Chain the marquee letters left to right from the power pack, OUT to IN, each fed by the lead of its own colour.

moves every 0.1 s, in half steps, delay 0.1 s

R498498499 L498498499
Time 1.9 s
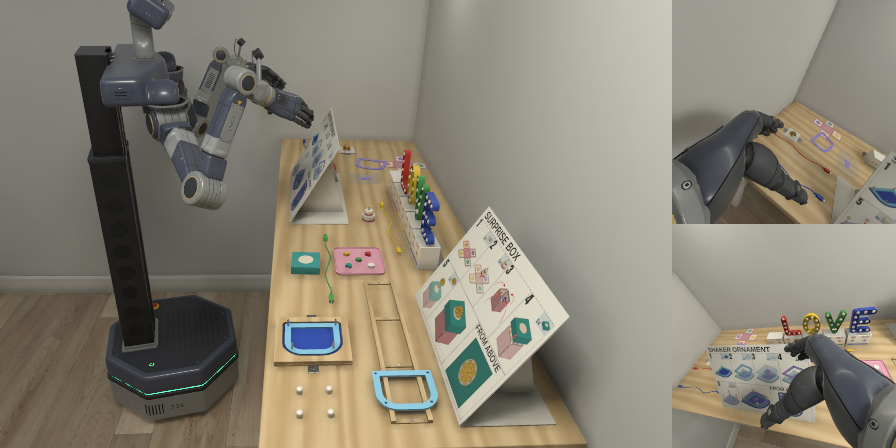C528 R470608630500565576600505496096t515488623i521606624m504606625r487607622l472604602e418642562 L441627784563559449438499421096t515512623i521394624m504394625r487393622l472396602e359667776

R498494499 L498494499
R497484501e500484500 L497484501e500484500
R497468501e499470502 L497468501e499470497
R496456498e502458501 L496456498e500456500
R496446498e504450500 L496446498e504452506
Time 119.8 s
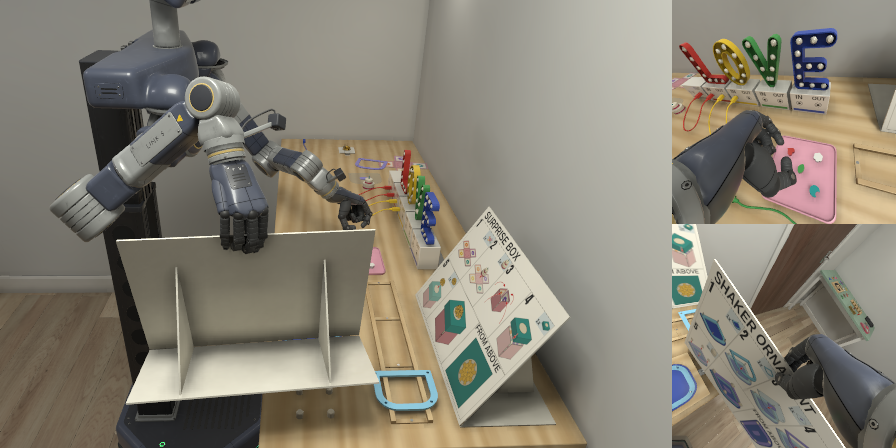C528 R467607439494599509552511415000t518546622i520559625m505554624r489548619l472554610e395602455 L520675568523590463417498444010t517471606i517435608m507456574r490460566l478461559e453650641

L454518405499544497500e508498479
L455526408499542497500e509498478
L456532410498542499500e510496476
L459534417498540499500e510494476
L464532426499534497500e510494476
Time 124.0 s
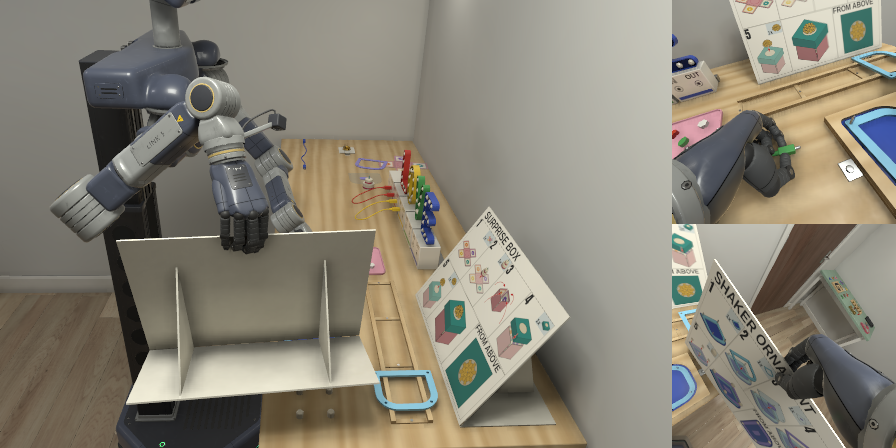C528 R468607439494599509552511415000t518546622i520559625m505554624r489548619l472554610e395601455 L505695522503589455400500494001t518465606i520443608m507456567r490460559l479460554e458646621

L495426509494500499500t500494497i499507496m500500497r500499498l500499498
L495416513491500500500t501494497i499507496m500500497r500499498l500499498e514492521
L497408519487500500500t501493496i500508495m500499498e513490527
L497402523485500499500t501491495i502510494r499499499l500499499e509494531
L496396530480500499500t501489494i502511493r499498499e503498533
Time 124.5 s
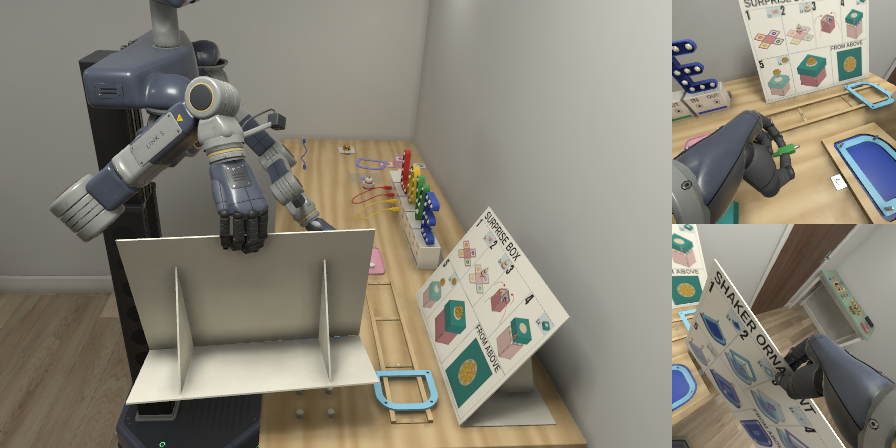C528 R467607439494599509552511415000t518546622i520559625m505554625r489548619l472554610e395601455 L505671526504584446400500493001t518466606i518443608m507455563r490458556l478458551e461644628

L494390533476500499500t502488493i503513492e500500536
L494388533474500498500t502486493i503514491e500500536
L495388536474500498500t502485492i504515490e503498530
L495388536472500497500e504494527
L495386536472500497500e506490523
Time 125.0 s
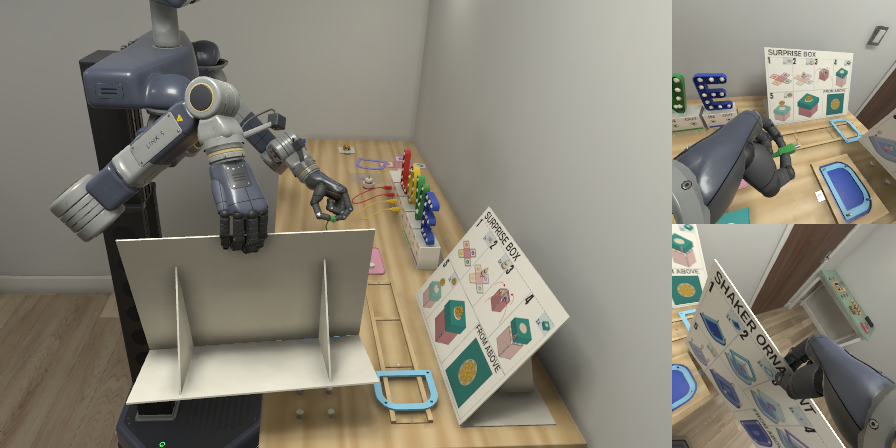C528 R467607439494599509551511415000t518546622i520559625m505554625r489548619l472554610e395602455 L504640534505569428400500493001t518466606i518443608m507455563r490457556l478458551e461644637

L495386536474500498500e509488518
L495388536474502498500t501489494i503512493e513484513
L494396533474502498500t501490495i502510494m500499499e516482513
L495406529478500500500t500494497i501507496e516482508
L495430522483500498500e512484504
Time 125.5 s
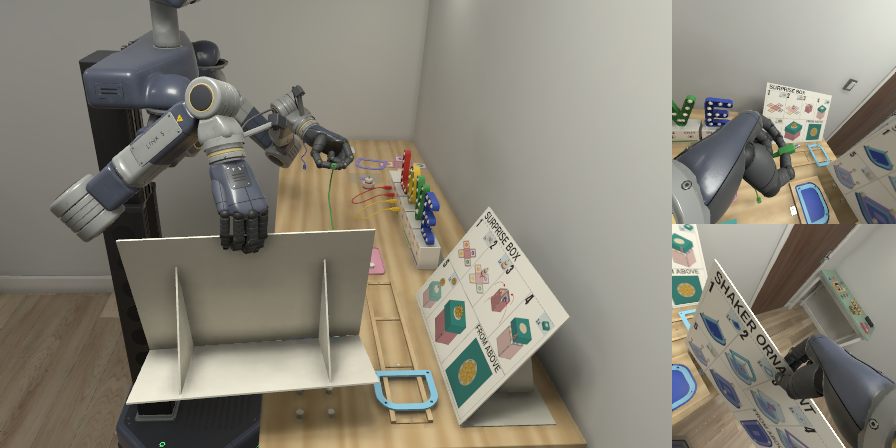C528 R467607439494599509552511415000t518546622i520559625m505554625r489548619l472554610e395602455 L503611542506550414400500493002t518466606i518443608m507454562r490457556l478458551e464640641

L497456514489500499500
L498480508
hold
hold
hold
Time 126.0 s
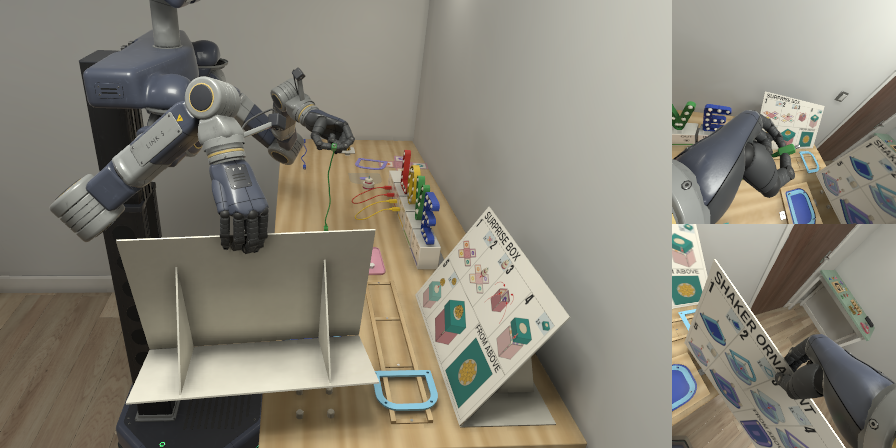C528 R467607439494599509552511415000t518546622i520559625m505554625r489548619l472554610e395602455 L503605544506546411400500493002t518466606i518443608m507454562r490457556l478458551e466638642

hold
hold
B500505495
B501515484
L496498507498500499500 B503528471
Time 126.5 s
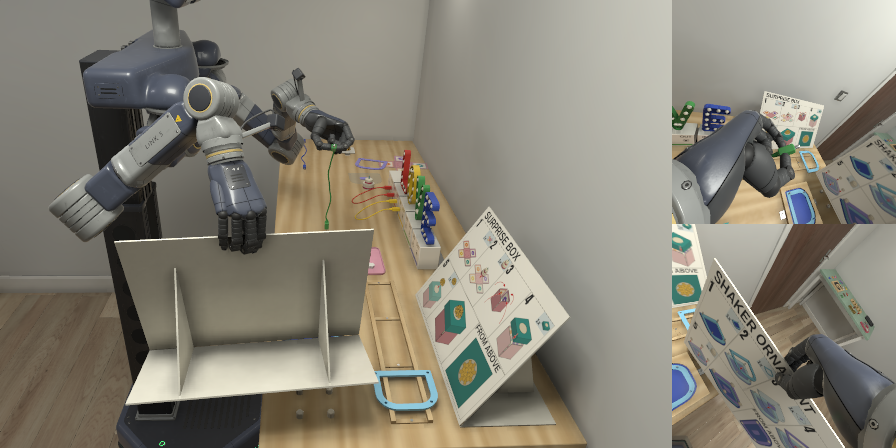C528 R465608439495599510550511414000t518546622i520559625m505554625r489548620l472554610e392601458 L502605543504546411400500495002t518466606i518443608m507454562r490457556l478458551e467639643

B504540460
B505550451
B506557444
B507561439
L499500497 B507562438
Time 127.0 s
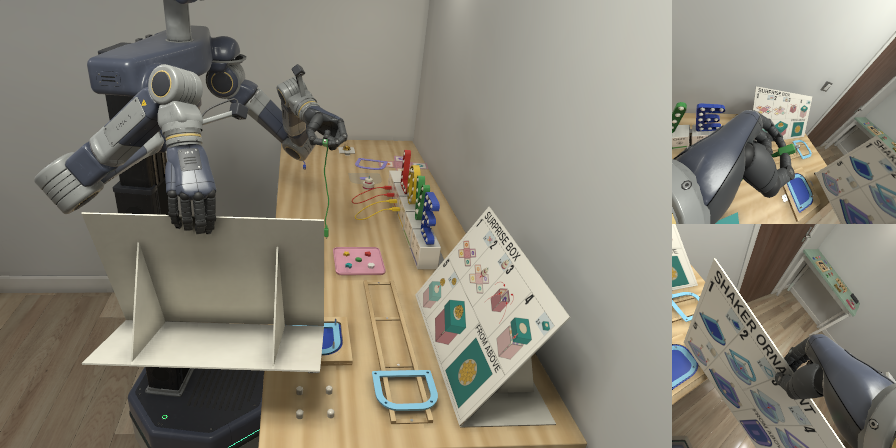C528 R440607458497599510532510406000t518546622i520559625m505554625r489548619l472554610e372601487 L497605552487545412401500514002t518466606i518443608m507454562r490457556l478458551e480639656

B507560440
B506555444
B505548451
B504538461
B502527473
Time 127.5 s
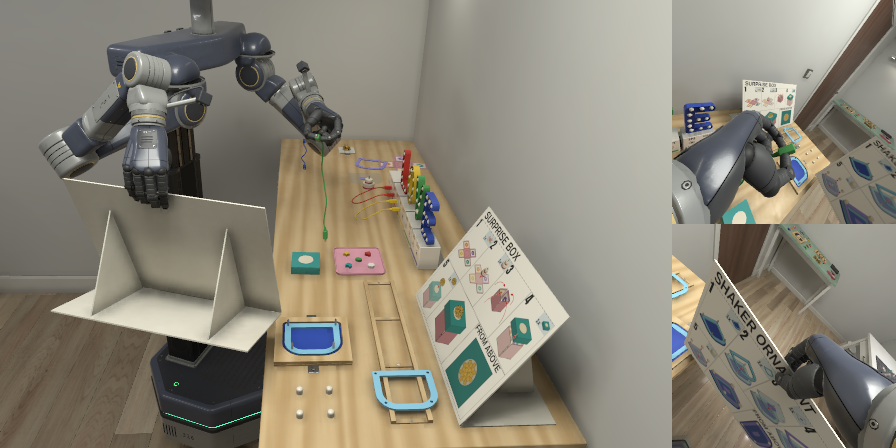C528 R418607479498599510513510401000t518546622i520559625m505554625r489548619l472554610e358602522 L493605561470545416406500534002t518466606i518443608m507454562r490457556l478458551e497639664

B501515486
hold
hold
hold
hold
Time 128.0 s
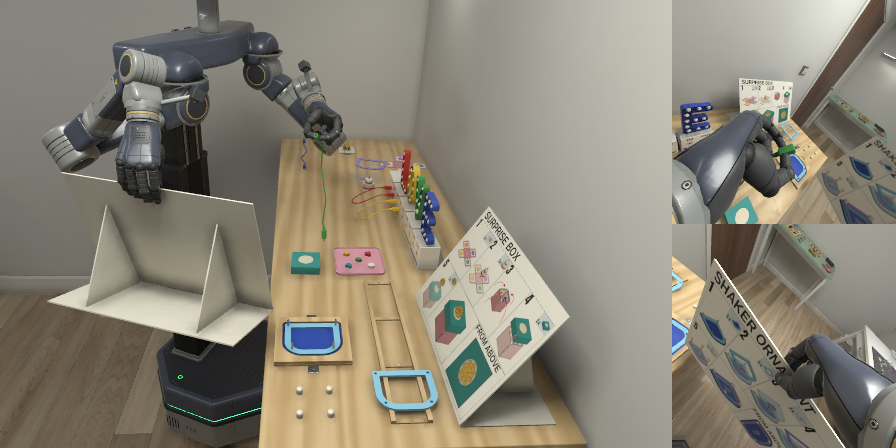C528 R415608481499599511511511401000t518546622i520559625m505554625r489548619l472554610e356602526 L492605560468546417407500536002t518466606i518443608m507454562r490457556l478458551e499639666

hold
hold
hold
hold
Li502508495m500501501
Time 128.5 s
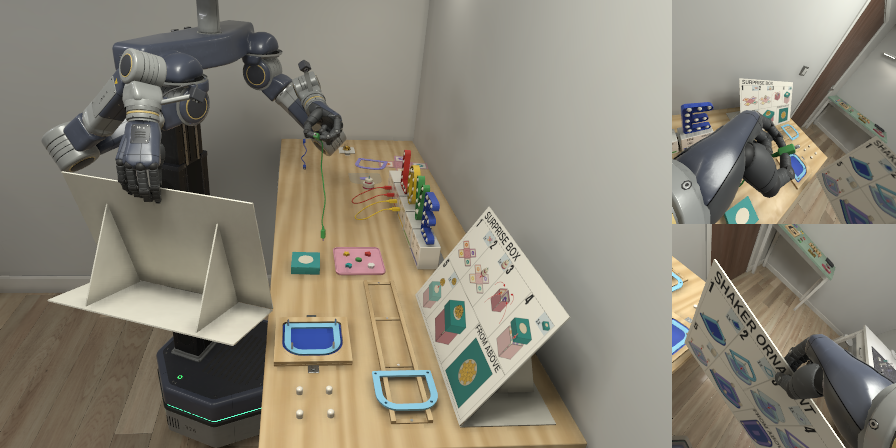C528 R416607482499599511511511401000t518546622i520559625m505554625r489548619l472554610e356602526 L492605561468545417407500536002t518466606i518443608m507454562r490457556l478458551e499639666

hold
hold
L496498507500494500500
L495498509501484498500
L493500514503468499500
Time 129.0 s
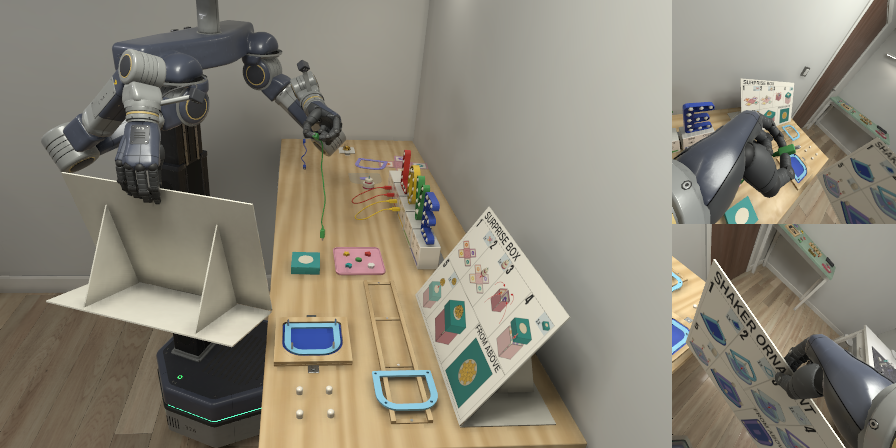C528 R416607482499599511511511401000t518546622i520559625m505554625r489548619l472554610e356602526 L492605562473546415405500531001t518466606i519443608m507455563r490457556l478458551e499639664

L491500518502454501500
L491500522500444500500t501492496i501509494
L492500525498438499500t501491495i501511493e488476427
L492500525498438499500t501489494i502512492e484468420
L491496522498440499500t501487493i503514491e451490415
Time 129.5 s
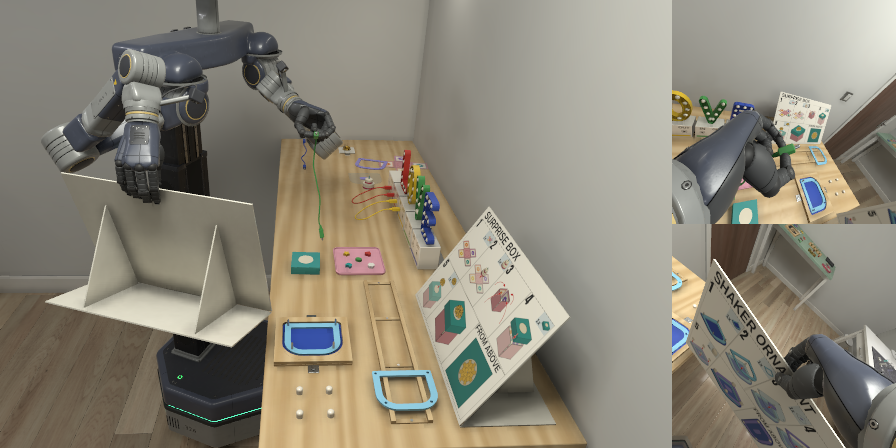C528 R416607482499599511511511401000t518546622i520559625m505554625r489548619l472554610e356602526 L492605567517546413402500481002t518466606i518443608m507455563r490457556l478458551e495635648

L491498518500448500500t501486493i503515490e393540424
L492506516502456501500t502485492i502515489e366560446
L495510518502460501500e379548466
L495514520501456498500e387532472
L495524522501448498500e378524474
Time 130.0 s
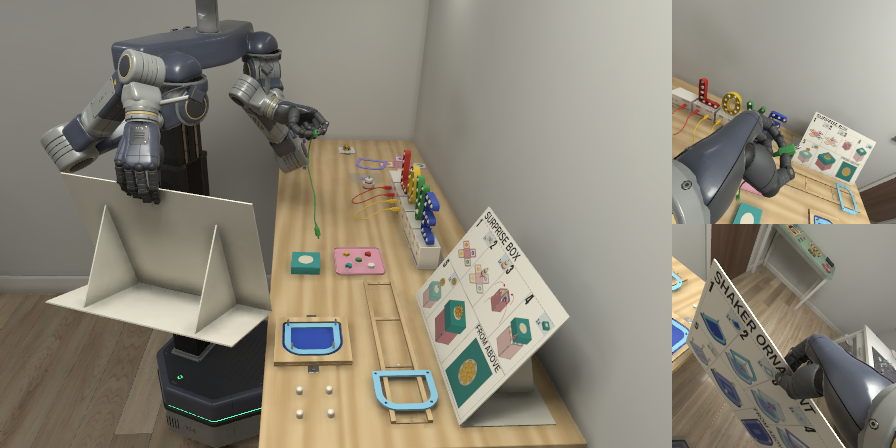C528 R415607482499599511511511401000t518546622i520559625m505554625r489548619l472554610e356601526 L492606571552546428419499441001t518466606i519443608m507455563r490457556l478458551e465645634

L503546529502450501500e387526497
L521576538504462504500e416536529
L544586554508472506500t502487493i503514491e441538546
L561576566509472509500t501488494i502513492e453528539
L568566575507470513500t501487493i503513491e460514527
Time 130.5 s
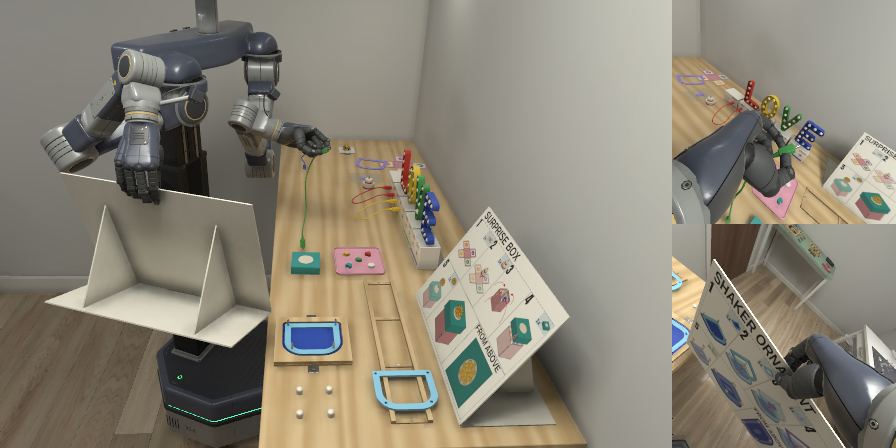C528 R416607482499599511511511401000t518546622i520559625m505554625r489548619l472554610e357601526 L501625584571552453444500417001t518466606i519443608m507455563r490457556l478458551e444654640

L568562575508470515500t501486492i503515490e472508515
L567562572508470515500t502485492e493506510
L568564570507470517500i503515489
L564570568506470519500t501487493i502514491
L559578566504470522500t501489494i502512492
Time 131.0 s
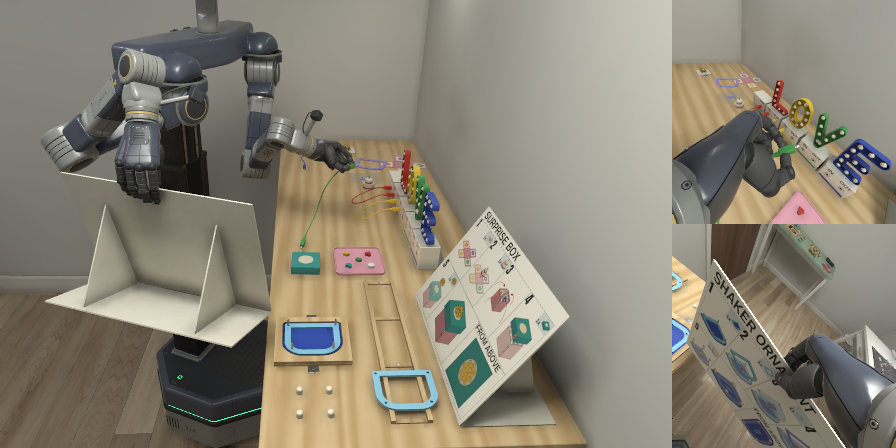C528 R416607481499599511511511401000t518546622i520559625m505554625r489548619l472554610e357602526 L520644603572566477470500405001t518466606i519443608m507455563r490457556l478458551e442656644

L553584558503470524500t501490495i502511493m500499499
L546590550502472528500t501489495i500512492
L543592544499476529500t502487494i498513491
L540592540497478528500t503485492i497514490
L542588537498480526500
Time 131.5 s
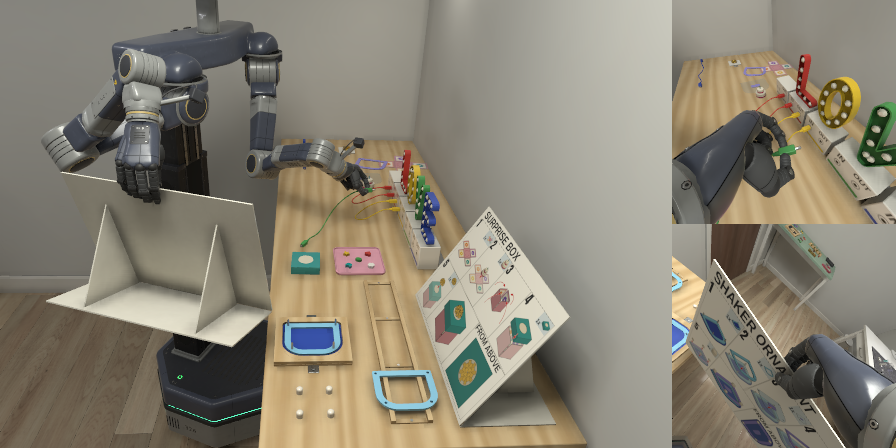C528 R416607482499599511511511401000t518546622i520559625m505554625r489548619l472554610e356602526 L533670617556583494495496400002t518466607i519444608m507454562r490457556l478458551e449654642

L545582531498484521500t502484491
L548572524497488514500
L550558516497492510500
L542542510
R498496504 L529524505
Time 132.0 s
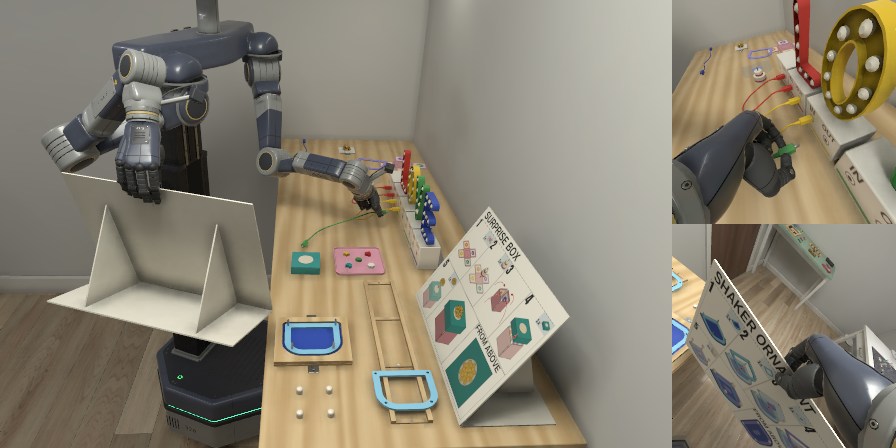C528 R416607482499599511511511401000t518546622i520559625m505554625r489548619l472554610e356602526 L545688623545589499506495400002t518466607i519444608m507454562r490457556l478458551e459650638

L515510505
Lt502486492i503513491
Lt501490495i502509495
L499498502t501493496i502507496
Li501507496
